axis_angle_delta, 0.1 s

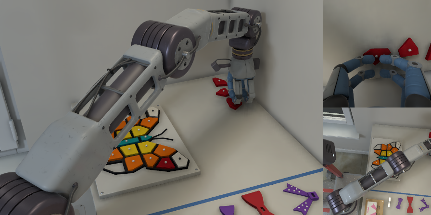R 937 454 816, 0 -1 -100, 18 98 -1, 9, tips 18 -12 131, 18 13 130, -18 13 131, -18 -13 131. Base. Camera 411 -519 1468, 23 82 -52, 95 -30 -5

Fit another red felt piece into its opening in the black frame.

position: 0.0 0.0 -0.8; gripper: 0.1; thumb: 0.0 0.4 0.0; index: 0.0 -0.5 0.0; middle: 0.0 -0.5 0.0; ring: 0.0 0.5 0.0
